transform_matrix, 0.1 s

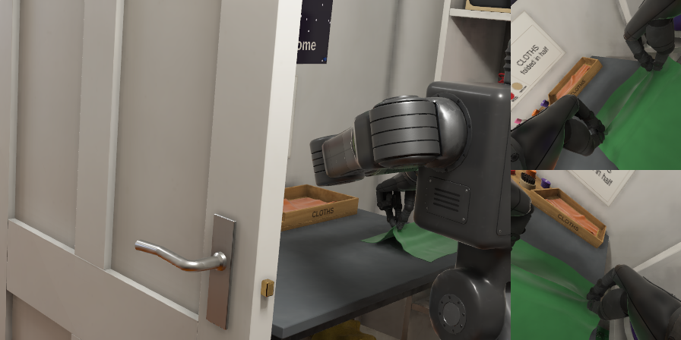R 534 -367 60, 3 1 -100, 98 19 3, 0, tips 15 37 125, 24 48 125, 8 49 125, -10 43 56, -22 42 50. L 485 -193 60, 4 0 -100, -100 2 -4, 0, tips 15 -34 123, 23 -45 124, 6 -44 123, -10 -43 56, -22 -42 51. Base. Camera -929 1049 537, 84 -50 -20, -50 -86 8
right matrix: -0.186 0.982 0.031 0.534 0.982 0.186 0.009 -0.367 0.003 0.032 -0.999 0.060; gripper: 0.000; thumb: 0.015 0.037 0.125; index: 0.024 0.048 0.125; middle: 0.008 0.049 0.125; ring: -0.010 0.043 0.056; little: -0.022 0.042 0.050
left matrix: -0.018 -0.999 0.039 0.485 -1.000 0.018 -0.001 -0.193 0.001 -0.039 -0.999 0.060; gripper: 0.000; thumb: 0.015 -0.034 0.123; index: 0.023 -0.045 0.124; middle: 0.006 -0.044 0.123; ring: -0.010 -0.043 0.056; little: -0.022 -0.042 0.051
base: 0.000 0.000 0.000

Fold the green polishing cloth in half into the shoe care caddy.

right matrix: -0.192 0.980 0.053 0.537 0.981 0.192 0.008 -0.361 -0.002 0.054 -0.999 0.075; thumb: 0.018 0.063 0.114; index: 0.020 0.038 0.120; middle: 0.005 0.038 0.119; ring: -0.011 0.042 0.056
left matrix: -0.018 -0.998 0.052 0.489 -1.000 0.018 0.000 -0.187 -0.001 -0.052 -0.999 0.076; thumb: 0.018 -0.054 0.116; index: 0.020 -0.036 0.120; middle: 0.005 -0.036 0.119
